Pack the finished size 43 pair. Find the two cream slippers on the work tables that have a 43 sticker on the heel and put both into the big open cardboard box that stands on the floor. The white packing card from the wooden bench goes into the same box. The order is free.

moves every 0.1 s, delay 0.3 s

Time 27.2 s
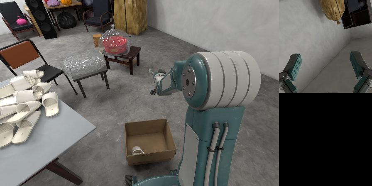C546 R524610402494526596405470502070 E494546

B489515508
B484523513
R497498498 B479530517
B474536521
B469541525
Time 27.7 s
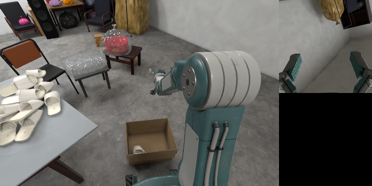C546 R524610402493526596405469502070 E494546

B465546528
B462550530
B460553531
B459555533
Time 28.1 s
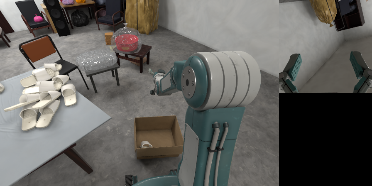C546 R524610402493526596405470502070 E494546

B458555533
B458555533
B459554533
B461552532
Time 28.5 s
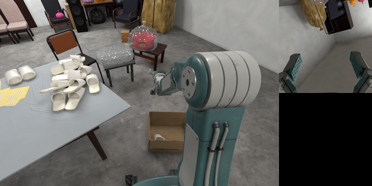C546 R524610402493526596405470502070 E494546

B464549529
B467545527
B471539524
B475533520
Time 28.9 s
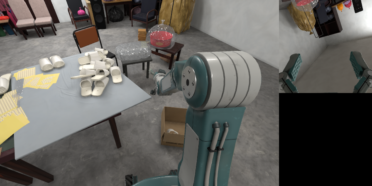C546 R525610402494526596405470502070 E494546

B480527516
B485520512
B491513508
B497506504
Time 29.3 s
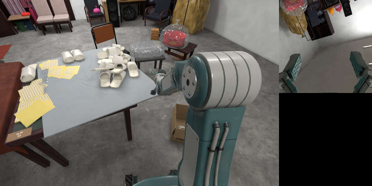C545 R525610402494526596405470502070 E494546

B501505503
B504511506
B507520511
B509530517
